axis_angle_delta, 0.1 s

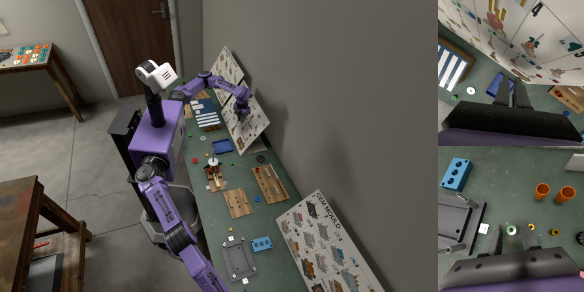R 556 -582 31, 42 42 -81, 71 -71 0, 38. L 441 301 202, 6 8 -99, 76 -65 0, 13. Base. Camera 374 -705 1171, -4 63 -78, 99 11 4

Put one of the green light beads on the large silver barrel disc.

right position: 0.4 0.5 -0.8; rotation: -0.02 -0.17 -0.99 0.4
left position: 0.0 0.0 0.0
base: 0.0 0.0 0.0
